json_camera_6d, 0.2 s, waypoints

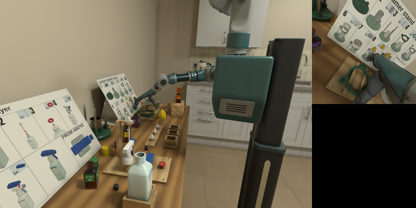R -68 29 1221, -3 96 27, -98 -9 18, 96, tips 15 -27 114, 21 121 115, 4 121 116, -12 122 112, -29 118 92. Base. Camera 420, 3 -96 -27
{"arm": {"position": [-0.068, 0.029, 1.221], "rotation": [-0.201, 0.259, -0.945, -0.979, -0.087, 0.185], "gripper": 0.096, "thumb": [0.015, -0.027, 0.114], "index": [0.021, 0.121, 0.115], "middle": [0.004, 0.121, 0.116], "ring": [-0.012, 0.122, 0.112], "little": [-0.029, 0.118, 0.092]}, "base": [0.000, 0.000, 0.000]}

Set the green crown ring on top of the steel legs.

{"arm": {"position": [-0.069, 0.048, 1.229], "rotation": [-0.201, 0.265, -0.943, -0.979, -0.083, 0.186], "gripper": 0.096, "thumb": [0.015, -0.024, 0.116], "index": [0.021, 0.118, 0.117], "middle": [0.004, 0.119, 0.118], "ring": [-0.012, 0.119, 0.114], "little": [-0.028, 0.115, 0.095]}, "base": [0.000, 0.000, 0.000]}
